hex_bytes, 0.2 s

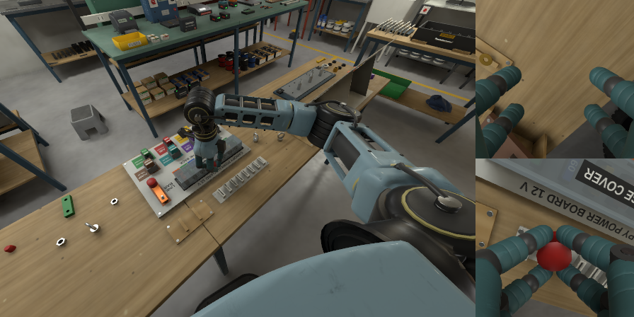R -82 465 348, 1 100 0, 36 -1 93, 2, tips 19 -9 130, 19 9 130, -19 9 130, -19 -10 130. L -485 381 -17, 1 100 0, 99 -1 -15, 54, tips 18 36 131, 19 -35 131, -19 -36 131, -19 35 131. Base. Head -28 51. Camera 1449, 0 78 63, 100 0 0

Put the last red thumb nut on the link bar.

9916C38078048062E6FFF7FD8227FA8007C97EE8007CD7ED80083D7EA800800800800800800832800800800800800800800800800800800800800800800800800
